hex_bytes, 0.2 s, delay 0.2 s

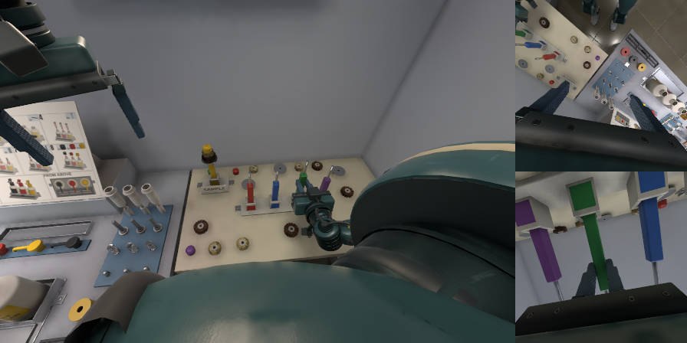R 150 490 401, -10 24 96, -99 0 -10, 19. L -242 174 223, 0 100 0, -85 0 -52, 110. Base. Head -31 47. Camera 622, 0 73 68, 100 0 0

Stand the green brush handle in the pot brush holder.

886800822800800800FCA800800800800800800000800800800800800
